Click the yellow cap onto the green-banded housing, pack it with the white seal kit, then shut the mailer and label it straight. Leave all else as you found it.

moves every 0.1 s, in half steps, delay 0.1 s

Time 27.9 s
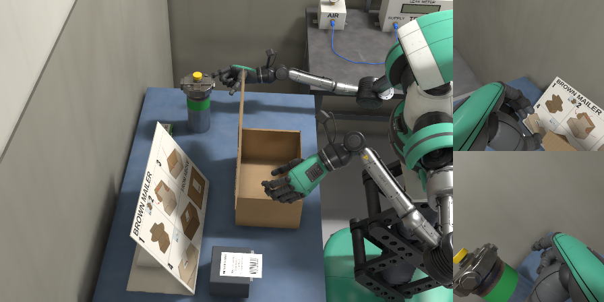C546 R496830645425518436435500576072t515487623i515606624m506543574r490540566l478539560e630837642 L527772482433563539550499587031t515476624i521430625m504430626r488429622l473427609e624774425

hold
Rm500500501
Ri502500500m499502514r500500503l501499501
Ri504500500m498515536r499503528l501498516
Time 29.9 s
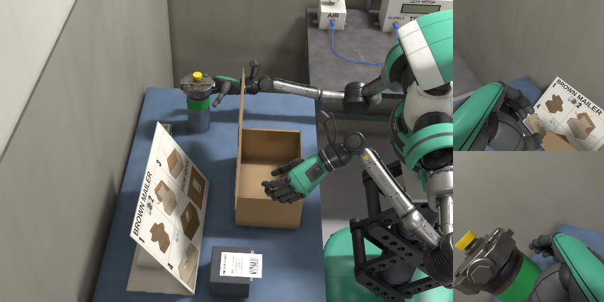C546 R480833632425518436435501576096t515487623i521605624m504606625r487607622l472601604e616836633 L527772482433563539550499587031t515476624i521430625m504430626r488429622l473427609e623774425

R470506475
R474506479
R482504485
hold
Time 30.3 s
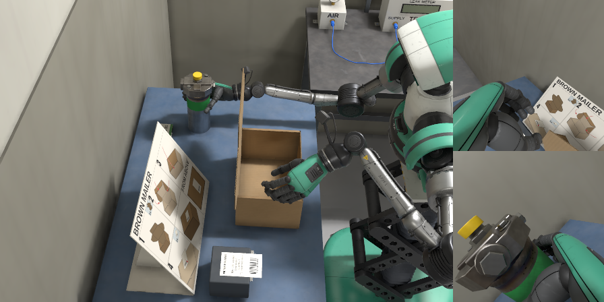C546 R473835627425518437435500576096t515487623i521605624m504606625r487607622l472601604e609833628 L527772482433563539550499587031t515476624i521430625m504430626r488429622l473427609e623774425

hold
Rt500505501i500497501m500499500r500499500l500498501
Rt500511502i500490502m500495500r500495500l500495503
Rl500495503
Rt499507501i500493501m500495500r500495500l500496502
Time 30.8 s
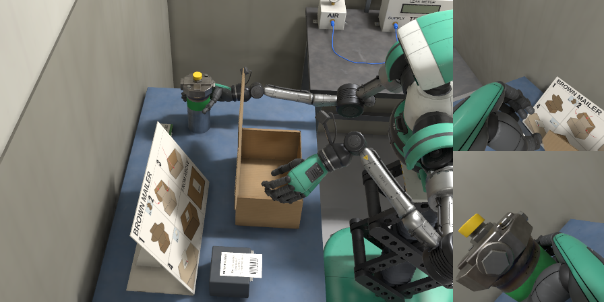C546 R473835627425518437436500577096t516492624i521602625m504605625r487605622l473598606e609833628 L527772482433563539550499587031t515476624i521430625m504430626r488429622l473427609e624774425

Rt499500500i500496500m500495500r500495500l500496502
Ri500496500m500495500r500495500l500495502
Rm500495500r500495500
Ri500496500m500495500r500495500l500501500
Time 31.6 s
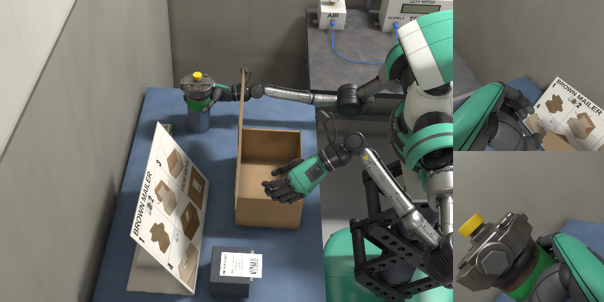C546 R473835627425518437436500577081t515495624i521589626m504592625r488592622l473592608e609833628 L527772482433563539550499587031t515476624i521430625m504430626r488429622l473427609e624774425

Ri500496500m500495500r500495500
Ri500502500m500495500r500499500
Ri500502500m500495500
Rt500512502i500495500m500498500r500499500l500499500
Rt501529501i499485499m500494499r500496500l500498501
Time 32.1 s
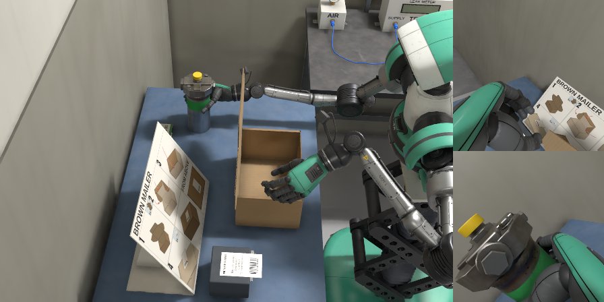C546 R473835627425518437436500577077t515494624i521588626m504586625r488588622l473592608e609833628 L527772482433563539550499587031t515476624i521430625m504430626r488429622l473427609e624774425

Rt502544497i499478497m500490498r500494500l500497501
Rt502543496i499479497m500488497r500493500l499496501
R499500502498500499500t501538497i500478498m500487498r500492500
R499500502l500495501
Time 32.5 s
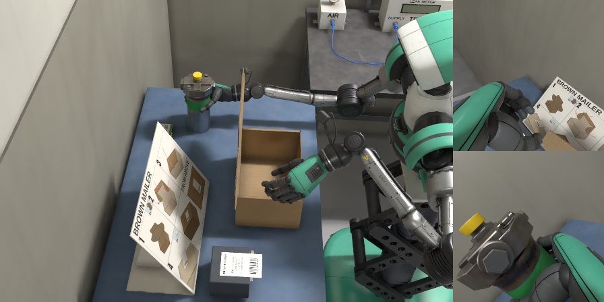C546 R473835626425518437436499577066t516504625i521585625m504586625r487588622l473591609e609833628 L527772482433563539550499587031t515476624i521430625m504430626r488429622l473427609e624774425

Rm500487498l500495501
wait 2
R503480499
R511462501498498499500
R537448510498488499500
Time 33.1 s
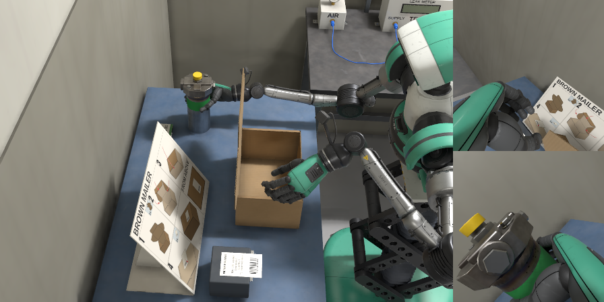C546 R473834626425518437435500576067t513504625i520585625m504586625r487588622l472590609e610834627 L527772482433563539550499587031t515476624i521430625m504430626r488429622l473427609e623774425

R567436522499476502500t504539496i500479497m501489498r501494500
R590442530498468504500
R597446533494464504500
R593454536490462507500
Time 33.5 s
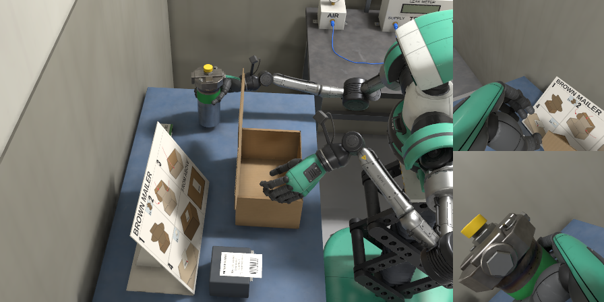C546 R485828630435518426425502567066t512504624i519585625m503586625r486589622l471590609e618833640 L526772482433563539550499587031t515476624i521430625m504430626r488429622l473427609e623774425

R591458533489462510500
R591464522490464513500
R593464514493466516500
R590466500495468520500
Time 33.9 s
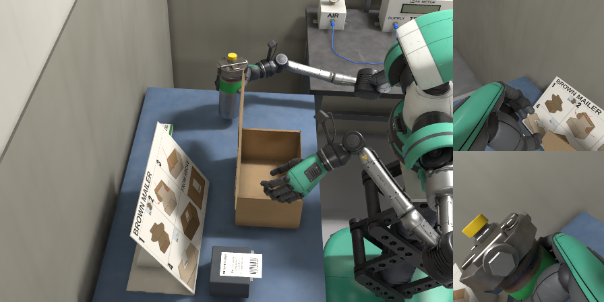C546 R507822636458507410409501542066t511504624i519585625m503586625r486589622l471590608e632833649 L526772482433563539550499587031t515476624i521430625m504430626r488429622l473427609e624774425

R583466487500470520500
R572466473505472518500
R560464464512476517500
R549464456516480514500
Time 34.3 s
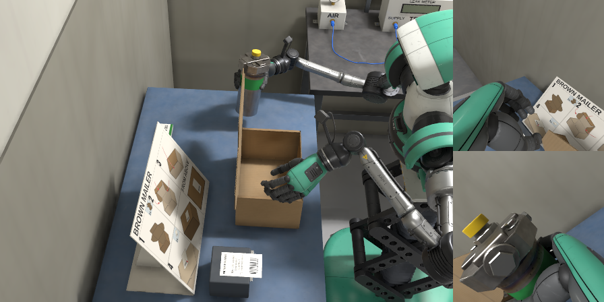C546 R522818633474503403404491525066t511504624i519585625m504586625r486589622l471590608e637835648 L527772482433563539550499587031t515476624i521430625m504430626r488429622l473427609e624774425

R540462455519484511500i501479498r501495500
R532462453525488507500
R526466453531492505500
R519468454531494503500
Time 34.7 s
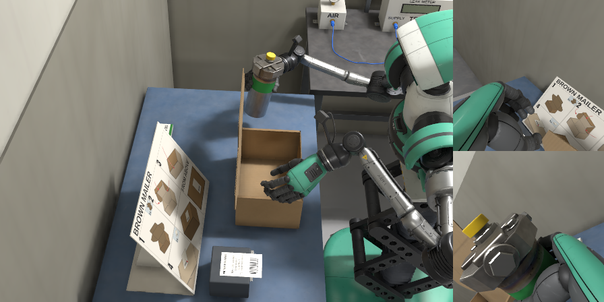C546 R531814624485515402403482512066t511504624i519585625m504586625r487589622l471590608e641834649 L527772482433563539550499587031t515476624i521430625m504430626r488429622l473427609e624774425

R516470455532496502500
R513474453531496499500
R510476454531496499500
R507478455531496499500
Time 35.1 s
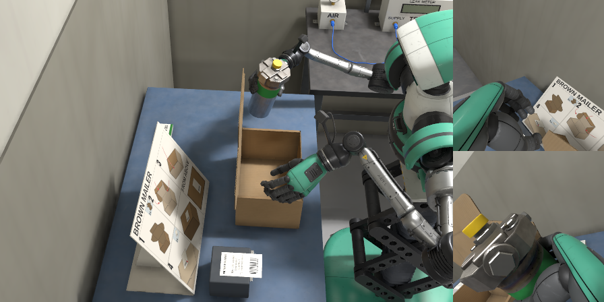C546 R534810614488536408402479504066t511504624i519585625m504586625r487589622l471590608e642830656 L527772482433563539550499587031t515476624i521430625m504430626r488429622l473427609e623774425

R505482456532498497500
R505484456532498497500
R505484456532498497500
R503484455532498497500
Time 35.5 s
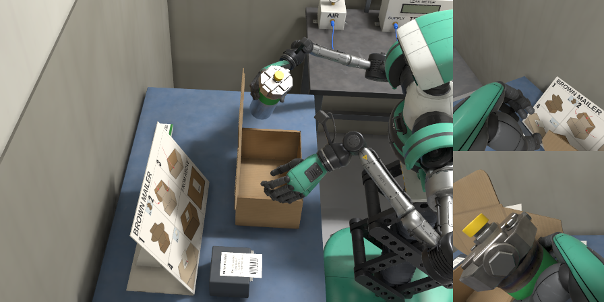C546 R535809603492558419402481496066t512504624i519585625m504586625r487589622l471590609e637821663 L527772482433563539550499587031t515476624i521430625m504430626r488429622l473427609e623774425

R502484457534498498500
R502482457533498500500
R504478458533498500500
R505476456533498500500
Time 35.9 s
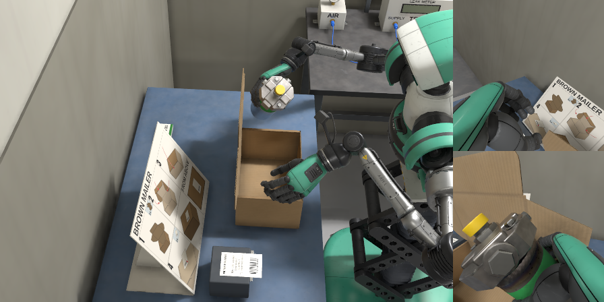C546 R535809595494574432402484492066t512504624i519585625m504586625r487589622l471590609e630816665 L527772482433563539550499587031t515476624i521430625m504430626r488429622l473427609e623774425

R505472456533498500500
R504470458533498500500
R504468458533498500500
R504468458533498500500
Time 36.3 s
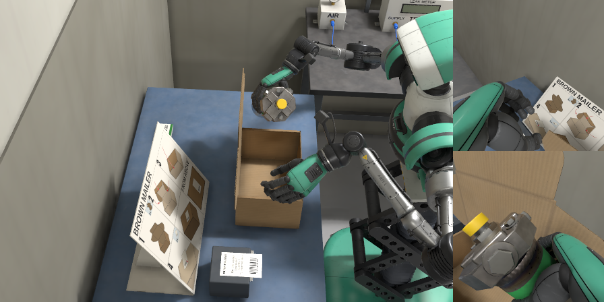C546 R535807586496587451402488487066t513504625i519585625m504586625r487589622l471589609e617812662 L527772482433563539550499587031t515476624i521430625m504430626r488429622l473427609e623774425

R504466458532498502500
R504466458533498500500
R506468454536496499500
R505474450537496497500
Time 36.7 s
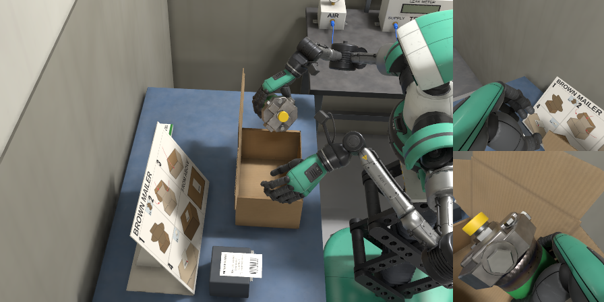C546 R536803578497596473402492483066t514504625i519585625m504586625r487589622l472589609e601806654 L527772482433563539550499587031t515476624i521430625m504430626r488429622l473427609e623774425

R506480448537496497500
R507494446537500497500
R506510443530504496500
R504532443518516495500e466476449
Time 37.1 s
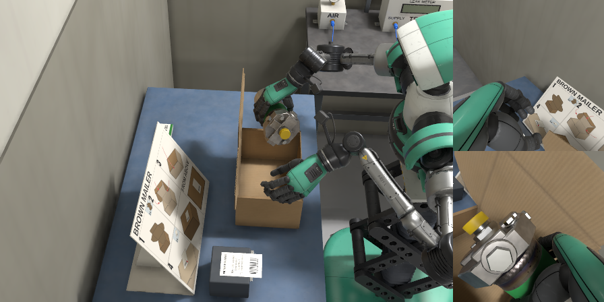C546 R537802568500600499402500481066t516504625i520585625m504586625r487589622l472589609e587798641 L527772482433563539550499587031t515476624i521430625m504430626r488429622l473427609e623774425

R503548444504530495500e475490453
R501556439498536495500e480510443
R499556436498534495500e482520433
R498530455499522497500e490510454
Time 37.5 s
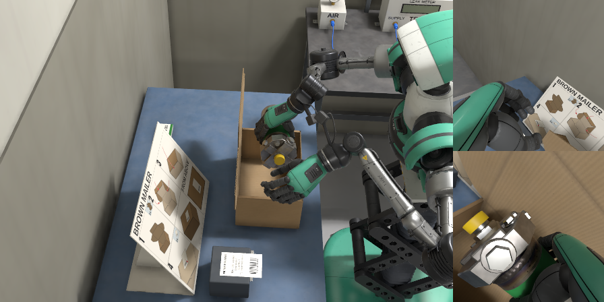C546 R537814556506600505400506499066t516505625i520586625m504586625r487589622l472589609e582797629 L527772482433563539550499587031t515476624i521430625m504430626r488429622l473427609e623774425

Re497502483
hold
hold
R504486502
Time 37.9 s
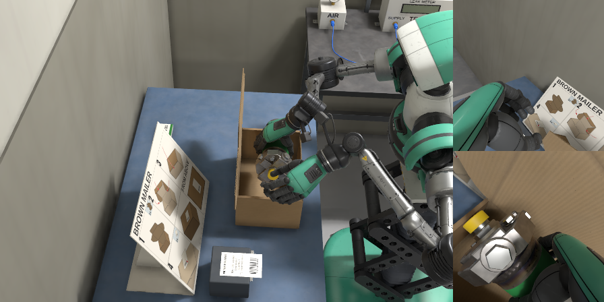C546 R537820550508600504401507509066t517505625i520586625m504586626r487588622l472588609e581799623 L527772482433563539550499587031t515476624i521430625m504430626r488429622l473427609e624774425

hold
R505500498504496500500
R511524501513492500500
R512546503513492500500
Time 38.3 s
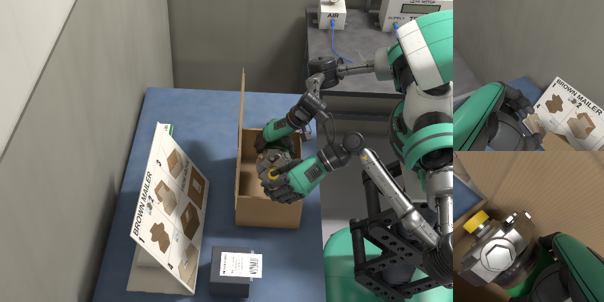C546 R537822550508599507401507507066t517505625i520586625m504586626r487588622l472588609e581800623 L527772482433563539550499587031t515476624i521430625m504430626r488429622l473427609e624774425

R507558503e511520509
R504560502502498501500e512522512
R504562500e514524508
R503558499e513524506
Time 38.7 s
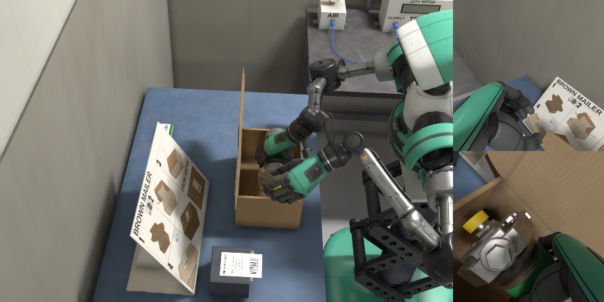C546 R538834551508599512400507504066t517505625i520586625m504586626r487588622l472588609e583804624 L527772482433563539550499587031t515476624i521430625m504430626r488429622l473427609e624774425

R503552499e511520505
R503542499e509516504
R503530499e508512502
R502512501e504506502
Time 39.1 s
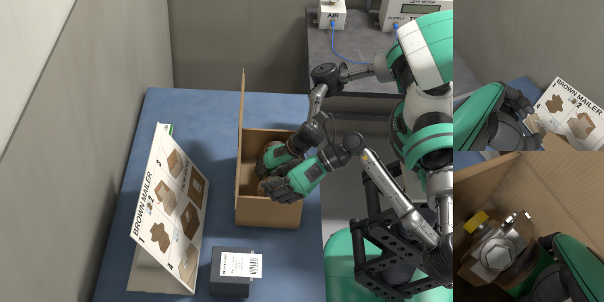C546 R538850551508599512400507504066t517505625i520586625m504586626r487588622l472588609e586810625 L527772482433563539550499587031t515476624i521430625m504430626r488429622l473427609e624774425

R503498499
hold
hold
hold
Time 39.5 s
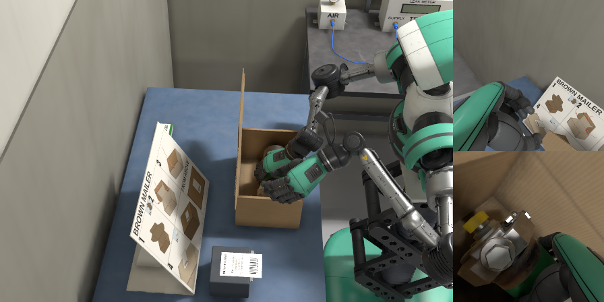C546 R538852551507599512400507504066t517505625i520586625m504586626r487588622l472588609e586810625 L527772482433563539550499587031t515476624i521430625m504430626r488429622l473427609e623774425

hold
hold
R504486500
R504484500
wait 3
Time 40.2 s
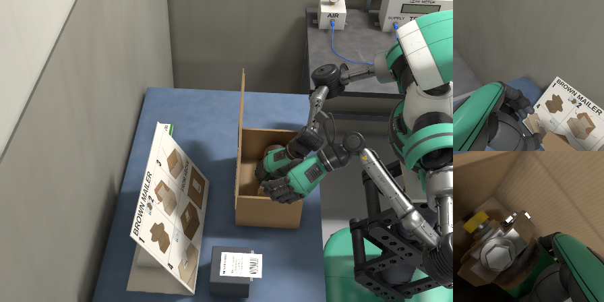C546 R539852551507599512400507504066t517505625i520586625m504586626r487588622l472588609e586810626 L527772482433563539550499587031t515476624i521430625m504430626r488429622l473427609e623774425

hold
R500492500
R503496499
R503500499
R503498499
R500498500
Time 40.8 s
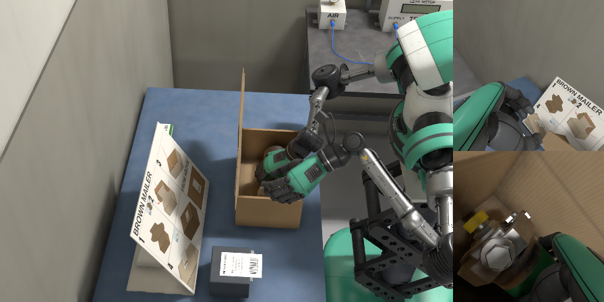C546 R539853551508599512400507504066t517505625i520586625m504586626r487588622l472588609e587811626 L527772482433563539550499587031t515476624i521430625m504430626r488429622l473427609e623774425

R503496499
R503498499
R503504499
R500488500500500500500
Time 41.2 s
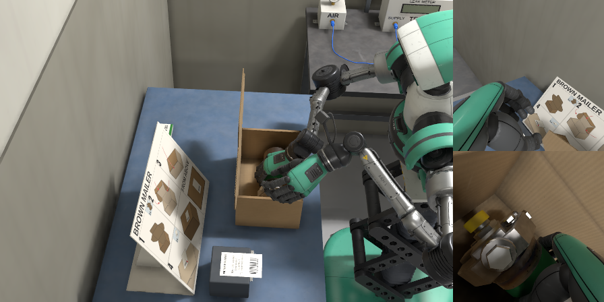C546 R538854551507599512400506504066t517505625i520586625m504586625r487588622l472588609e587811626 L527772482433563539550499587031t515476624i521430625m504430626r488429622l473427609e623774425

R500488500t501538496
hold
hold
hold
